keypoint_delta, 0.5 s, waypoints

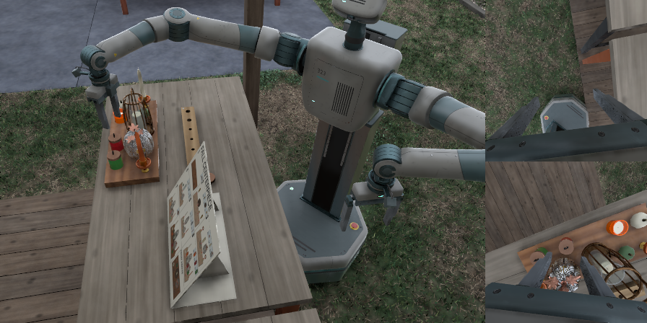R -489 892 1142, 0 100 -1, 33 1 94, 67. L 386 919 684, 2 100 -2, -99 2 -15, 128. Base. Camera 1065, 1 70 72, 100 -2 0

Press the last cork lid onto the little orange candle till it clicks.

R608433501497501501482500506 L501500501501500500501500499 B500500500
